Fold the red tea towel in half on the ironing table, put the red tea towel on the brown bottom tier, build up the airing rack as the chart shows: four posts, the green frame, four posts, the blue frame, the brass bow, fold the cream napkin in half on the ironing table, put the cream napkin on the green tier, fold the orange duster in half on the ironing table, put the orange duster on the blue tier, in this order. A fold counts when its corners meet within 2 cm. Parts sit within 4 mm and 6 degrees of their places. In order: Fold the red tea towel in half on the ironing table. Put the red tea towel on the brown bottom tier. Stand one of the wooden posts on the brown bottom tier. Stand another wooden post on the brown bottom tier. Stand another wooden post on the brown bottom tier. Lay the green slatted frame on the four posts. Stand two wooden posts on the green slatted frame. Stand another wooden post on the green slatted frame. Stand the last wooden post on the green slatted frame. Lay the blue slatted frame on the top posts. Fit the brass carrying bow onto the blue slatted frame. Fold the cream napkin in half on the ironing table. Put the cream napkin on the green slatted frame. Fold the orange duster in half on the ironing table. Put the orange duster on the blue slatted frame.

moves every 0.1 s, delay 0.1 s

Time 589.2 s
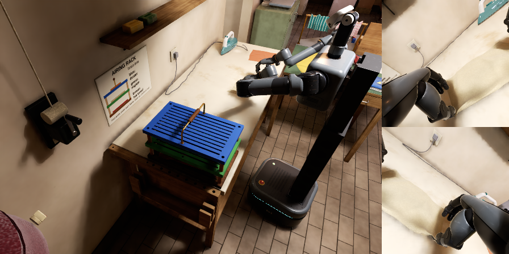C543 R637739654491599506419489557040t517519623i526575624m506575624r485575621e746662637 L602739604491599505582510443041t517482623i526425625m506425625r485425621e572681514

R499486500496499494500 L500485501496500494500
R500490500497500496500 L500489500497500496500
R500494500498500498500 L500494500
hold
hold
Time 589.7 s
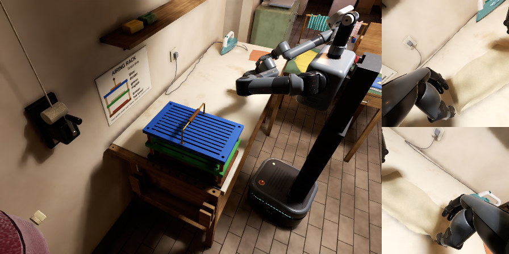C543 R637733654499600500418499557040t517519623i526575624m506575624r485575621e743656638 L602733604499600500582501443041t517482623i526425625m506425625r485425621e571677514

hold
hold
hold
L499501500
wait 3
R499501501499500498500t500494500i501506500m500506500r499506500 L496501502499500498500t500505500i501494500m500494500r499494500
R498503501498500496500t500490500i501510500m500510500r499510500 L491502505498500496500t500510500i501490500m500490500r499490500
